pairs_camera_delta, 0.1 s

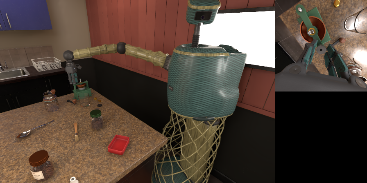R -577 -92 1333, 0 91 42, -4 42 -91, 35. Base. Camera 637, 0 -91 -41

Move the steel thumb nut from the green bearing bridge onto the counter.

position x=-1 y=+1 z=+0 rotation rx=+0.0 ry=+22.8 rz=+10.3 | base forward=+0 left=+0 turn_left=+0.0
